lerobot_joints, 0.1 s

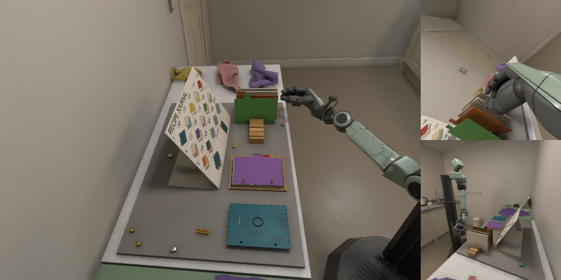R joints 97 10 88 54 -15 38, 91 -703 122, 67 -74 0, -74 -67 0, 11, tips 19 41 148, 31 71 150, 8 72 150, -14 48 80. Torso joints 617. Base. Camera 875 8 817, -36 -65 -67, -83 55 -8
{"j1.pos": 96.6, "j2.pos": 10.3, "j3.pos": 88.5, "j4.pos": 53.6, "j5.pos": -14.8, "j6.pos": 37.5, "grip.pos": 9, "thumb_x.pos": 19.1, "thumb_y.pos": 41.4, "thumb_z.pos": 148.5, "index_x.pos": 30.5, "index_y.pos": 70.8, "index_z.pos": 150.1, "middle_x.pos": 7.9, "middle_y.pos": 71.6, "middle_z.pos": 149.9, "ring_x.pos": -13.5, "ring_y.pos": 48.5, "ring_z.pos": 80.1, "t1.pos": 617.3, "forward.pos": 0.0, "left.pos": 0.0, "turn_left.pos": 0.0}

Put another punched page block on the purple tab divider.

{"j1.pos": 95.0, "j2.pos": 11.6, "j3.pos": 87.1, "j4.pos": 49.9, "j5.pos": -13.5, "j6.pos": 40.8, "grip.pos": 9, "thumb_x.pos": 19.1, "thumb_y.pos": 41.2, "thumb_z.pos": 149.3, "index_x.pos": 30.5, "index_y.pos": 70.7, "index_z.pos": 150.1, "middle_x.pos": 8.2, "middle_y.pos": 72.2, "middle_z.pos": 149.9, "ring_x.pos": -13.5, "ring_y.pos": 48.6, "ring_z.pos": 80.1, "t1.pos": 617.3, "forward.pos": 0.1, "left.pos": 0.0, "turn_left.pos": 0.0}
